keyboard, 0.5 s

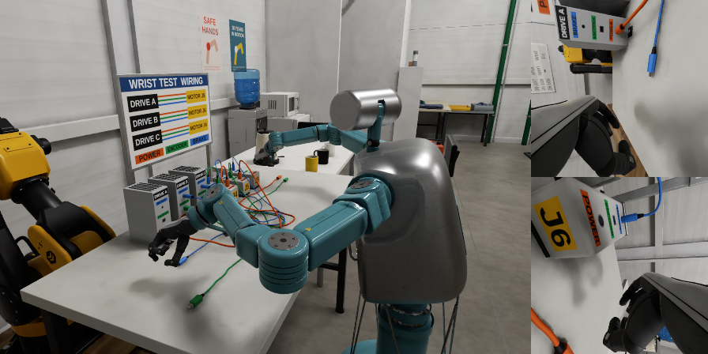R -5 459 1660, 26 77 59, -90 -3 44, 15, tips 17 26 107, 17 68 108, 6 44 74. L -274 456 738, -38 71 -60, 85 0 -53, 15, tips 17 -26 106, 17 -68 108, 6 -43 74. Base. Camera 530, 0 30 95, 100 2 0

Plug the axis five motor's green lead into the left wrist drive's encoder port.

R> d4 f21 w3 i3 q1 l3 L> a2 f20 s16 q3
